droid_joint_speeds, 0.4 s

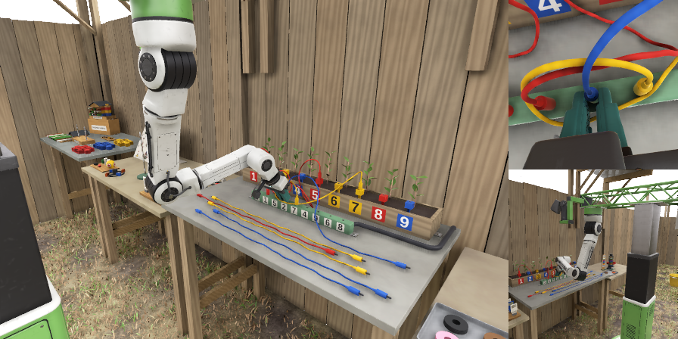R joints -97 21 106 111 -11 -68 -15, 794 -6 61, 61 0 -79, 0 -100 0, 12. Torso joints 572. Base. Camera -93 -712 538, 68 67 -30, 70 -72 -2

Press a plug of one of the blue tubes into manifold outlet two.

[0.01, 0.00, -0.01, 0.00, 0.00, 0.00, 0.01, 0.74, 0.000, 0.000, 0.000, 0.000]
